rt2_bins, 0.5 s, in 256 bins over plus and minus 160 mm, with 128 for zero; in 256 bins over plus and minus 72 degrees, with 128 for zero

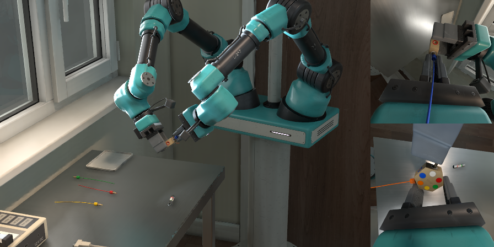R 711 -7 897, -1 64 -77, 87 39 31, 45. L 686 46 938, 0 -76 -65, 3 -65 76, 8. Camera 2128 1088 1611, -77 -55 -34, -57 82 -2

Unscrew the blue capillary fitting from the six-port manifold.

0 128 128 128 128 128 128 161 128 130 131 128 129 129 255
